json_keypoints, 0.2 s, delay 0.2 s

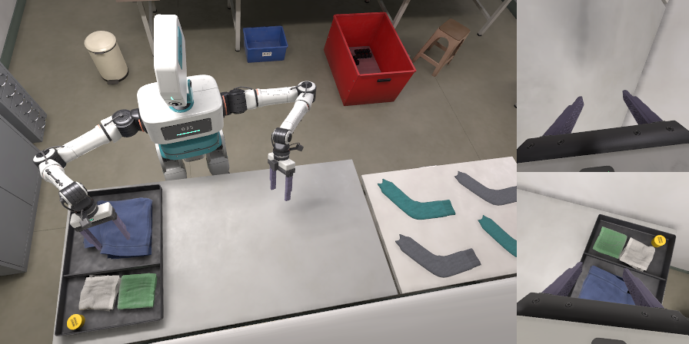R 504 -363 256, 40 12 -91, 5 -99 -11, 97. L 471 318 216, 56 -11 -82, 81 28 52, 95. Base. Camera 918 -2 1429, -41 19 -89, 29 95 7
{"right": {"points": [456.0, -376.8, 364.5, 501.4, -304.7, 261.7, 507.2, -420.9, 249.3]}, "left": {"points": [403.4, 331.2, 314.6, 517.0, 333.9, 245.6, 424.2, 302.0, 186.6]}, "base": [0.0, 0.0, 0.000]}

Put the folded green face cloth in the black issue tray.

{"right": {"points": [423.7, -364.3, 405.5, 460.7, -284.5, 295.4, 475.9, -431.7, 293.3]}, "left": {"points": [398.3, 334.1, 335.6, 525.4, 341.4, 275.1, 405.4, 300.3, 198.9]}}
